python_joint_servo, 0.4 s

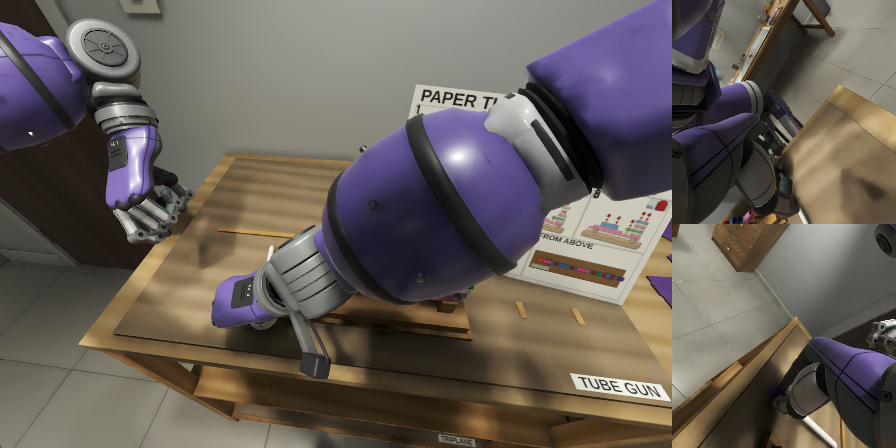R joints 146 -17 -124 110 48 -10 42, 273 229 32, 22 12 -97, -48 87 0, 1, tips 15 35 124, 16 59 125, 6 44 68, -10 40 60. L joints 97 94 -64 107 127 -107 -147, 310 383 142, 21 -31 -93, 93 37 8, 20, tips 16 -23 106, 17 -71 107, 6 -44 74, -10 -41 66. Torso joints 373. Base. Head 28 46. Camera 174 38 433, 61 33 -72, 47 -88 0
right.servo_j([2.546, -0.290, -2.170, 1.925, 0.845, -0.172, 0.728])
right.gripper.move(0.001)
right.move_thumb(0.015, 0.035, 0.124)
right.move_index(0.016, 0.059, 0.125)
right.move_middle(0.006, 0.044, 0.068)
right.move_ring(-0.010, 0.040, 0.060)
left.servo_j([1.685, 1.643, -1.108, 1.868, 2.221, -1.876, -2.559])
left.gripper.move(0.020)
left.move_thumb(0.016, -0.023, 0.106)
left.move_index(0.017, -0.071, 0.107)
left.move_middle(0.006, -0.044, 0.074)
left.move_ring(-0.010, -0.041, 0.066)
torso.move(0.373)
base.move(0.000, 0.000, 0.000)
head.move(0.490, 0.803)

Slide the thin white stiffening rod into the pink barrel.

right.servo_j([2.645, -0.285, -2.147, 1.948, 0.962, -0.126, 0.678])
right.gripper.move(0.000)
right.move_thumb(0.016, 0.041, 0.122)
right.move_index(0.017, 0.053, 0.124)
right.move_middle(0.006, 0.044, 0.066)
right.move_ring(-0.010, 0.041, 0.058)
left.servo_j([1.687, 1.643, -1.106, 1.868, 2.223, -1.879, -2.557])
left.move_thumb(0.016, -0.022, 0.106)
left.move_index(0.017, -0.072, 0.107)
left.move_middle(0.006, -0.044, 0.075)
torso.move(0.372)
head.move(0.487, 0.803)
